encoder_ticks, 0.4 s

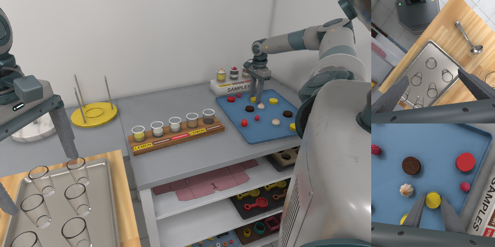R joints 57 100 -82 71 -76 69 -78, 291 -863 24, 0 0 -100, 72 -69 0, 40. L joints 108 30 -82 102 -71 103 -104, 551 112 315, 0 0 -100, 0 100 0, 128. Torso joints 694. Base. Camera 182 308 637, 33 -76 -56, -93 -37 -4
2697,3189,1117,2852,1184,2834,1160,40,3272,2386,1117,3214,1239,3216,865,128,694,0,0,2048

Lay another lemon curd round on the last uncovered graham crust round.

2703,3203,1155,2865,1168,2876,1169,39,3272,2387,1117,3215,1239,3216,865,128,694,0,0,2048
